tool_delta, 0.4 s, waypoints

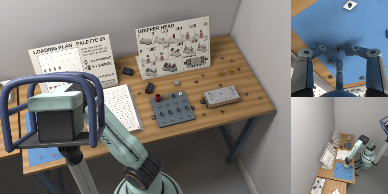R -435 1390 700, 0 100 1, -79 -1 61, 30, tips 0 -23 132, 20 12 133, -20 11 133. Base. Camera 1409, 0 83 56, 100 1 0

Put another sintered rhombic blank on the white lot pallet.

R500500507501501500501t500500500i500500500m500500500
